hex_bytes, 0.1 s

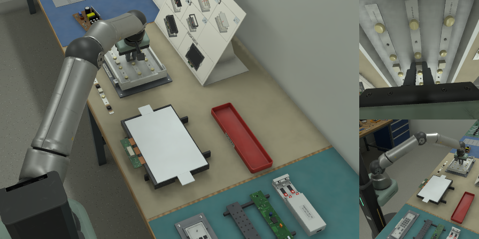R -177 1180 1383, -15 94 31, -91 0 -42, 12. Base. Camera 1220, 0 74 67, 100 0 0

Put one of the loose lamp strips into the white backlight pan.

7FF8008007FB80C7FFBDB800800800
